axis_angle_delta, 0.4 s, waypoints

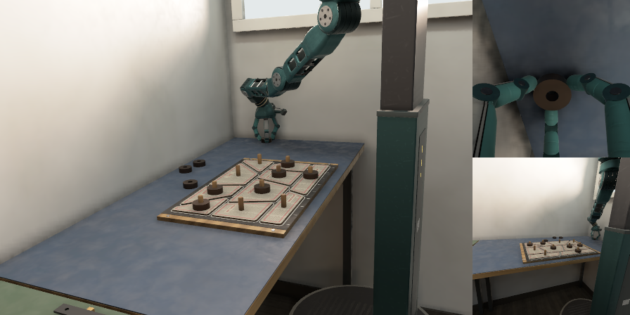R 510 -322 838, 0 0 -100, 53 85 0, 44, tips 0 -29 153, 27 16 152, -27 15 153. Base. Camera -350 1371 1287, 50 -82 -27, -86 -50 -6

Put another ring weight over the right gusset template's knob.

position: 0.0 0.0 0.1; gripper: 2.4; thumb: 0.0 2.5 -1.2; index: -3.0 -1.7 -1.7; middle: 3.1 -1.8 -1.8
base: 0.0 0.0 0.0
